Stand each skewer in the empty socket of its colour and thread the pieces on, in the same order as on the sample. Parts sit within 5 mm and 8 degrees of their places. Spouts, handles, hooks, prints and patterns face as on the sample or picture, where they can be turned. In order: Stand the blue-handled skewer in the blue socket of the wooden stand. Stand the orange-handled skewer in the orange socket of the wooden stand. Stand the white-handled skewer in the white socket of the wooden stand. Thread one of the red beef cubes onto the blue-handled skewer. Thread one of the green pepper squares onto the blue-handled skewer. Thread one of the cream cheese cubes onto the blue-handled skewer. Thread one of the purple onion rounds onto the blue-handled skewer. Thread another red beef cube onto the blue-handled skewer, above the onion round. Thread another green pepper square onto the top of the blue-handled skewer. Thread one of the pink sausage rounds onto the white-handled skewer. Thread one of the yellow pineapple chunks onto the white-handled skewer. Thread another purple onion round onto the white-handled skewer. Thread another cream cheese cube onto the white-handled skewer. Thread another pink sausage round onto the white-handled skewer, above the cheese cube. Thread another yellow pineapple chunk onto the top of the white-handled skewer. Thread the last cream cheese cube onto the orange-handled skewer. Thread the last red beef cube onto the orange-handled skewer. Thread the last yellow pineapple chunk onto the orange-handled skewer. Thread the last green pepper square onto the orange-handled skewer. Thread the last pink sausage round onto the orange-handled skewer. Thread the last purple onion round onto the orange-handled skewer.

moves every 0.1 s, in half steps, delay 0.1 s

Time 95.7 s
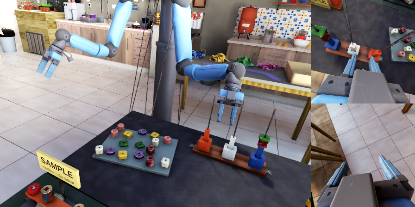C526 R356589503462582457425500566094e428567585 L574601425478577440406501535039e545571522

L404516535500494502500
L403518514500494500500
L404520488498496500500
L412522461498498502500
L424522439500498502500
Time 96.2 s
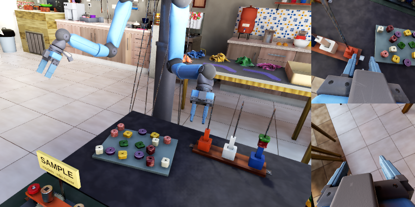C526 R356589503462582457425500566094e428567585 L548606429481577439405501530039e533574539

L434522424
L439520415500498500500
L441518415
L441518415
L445516414
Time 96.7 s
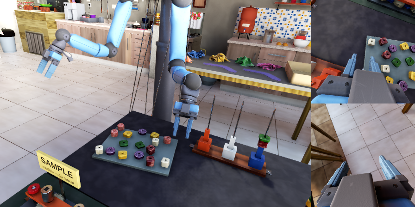C526 R356589503462582457425500566094e428567585 L530612408482577439404500529039e534573525

L445516416
L455514429
L467510450500498500500
L484504472
L495500489
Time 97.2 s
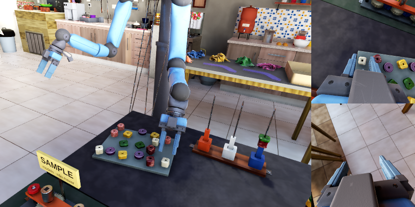C526 R356589503462582457425500566094e428567585 L517616390482577439404500528039e531568507

hold
hold
hold
hold
hold
hold
